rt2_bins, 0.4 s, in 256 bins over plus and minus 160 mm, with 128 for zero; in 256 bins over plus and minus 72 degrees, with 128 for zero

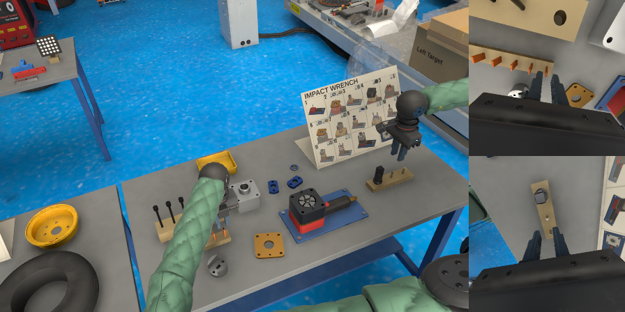R 564 -230 134, 0 0 -100, 98 -19 0, 24. L 703 394 80, 0 0 -100, -19 -98 0, 18. Camera 3 675 1035, 66 -33 -67, -52 -85 -9

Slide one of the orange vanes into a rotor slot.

0 128 128 128 128 128 128 200 129 128 114 128 128 128 214
